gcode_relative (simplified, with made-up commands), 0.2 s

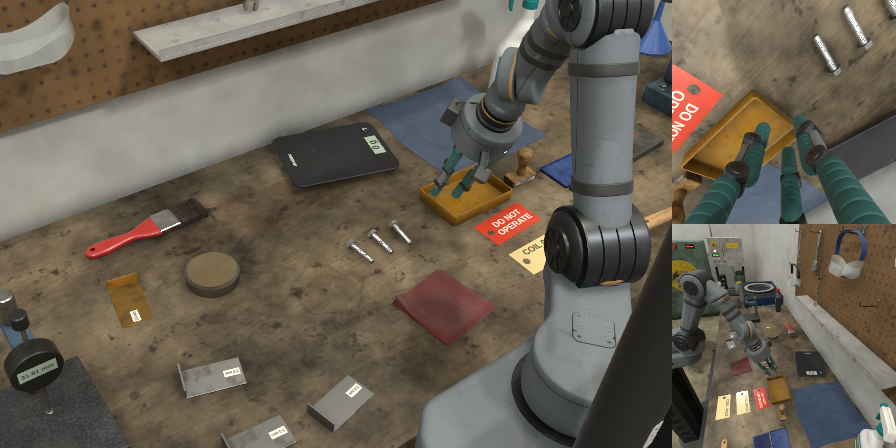R 530 -233 76, 37 0 -93, 0 100 0, 31. Base. Camera -207 590 917, 59 -47 -66, -59 -81 5

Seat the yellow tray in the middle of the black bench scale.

G91 G1 X-1.2 Y-2.6 Z-1.9 A-0.2 B0.0 C0.0 S30.1
